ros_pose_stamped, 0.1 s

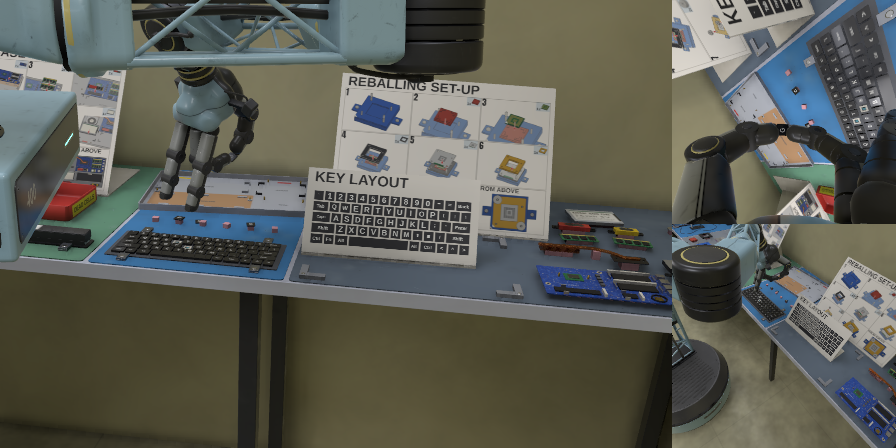R 377 519 148, 30 41 -86, -66 -57 -49, 9, tips 0 -19 158, 30 126 156, 0 13 160, -30 126 155. Camera 330 -729 501, 18 92 -35, 98 -17 6
pose: {position: {x: 0.3769, y: 0.5188, z: 0.1478}, orientation: {x: -0.883, y: 0.389, z: -0.057, w: 0.255}}
gripper: {position: 0.0086}
thumb: {thumb_x: 0.0000, thumb_y: -0.0187, thumb_z: 0.1576}
index: {index_x: 0.0303, index_y: 0.1262, index_z: 0.1556}
middle: {middle_x: 0.0000, middle_y: 0.0132, middle_z: 0.1603}
ring: {ring_x: -0.0303, ring_y: 0.1265, ring_z: 0.1553}

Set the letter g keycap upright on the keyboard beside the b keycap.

pose: {position: {x: 0.3484, y: 0.4987, z: 0.1159}, orientation: {x: -0.931, y: 0.311, z: -0.091, w: 0.166}}
gripper: {position: 0.0000}
thumb: {thumb_x: 0.0000, thumb_y: -0.0169, thumb_z: 0.1567}
index: {index_x: 0.0303, index_y: 0.1262, index_z: 0.1558}
middle: {middle_x: 0.0000, middle_y: 0.0102, middle_z: 0.1589}
ring: {ring_x: -0.0303, ring_y: 0.1265, ring_z: 0.1556}
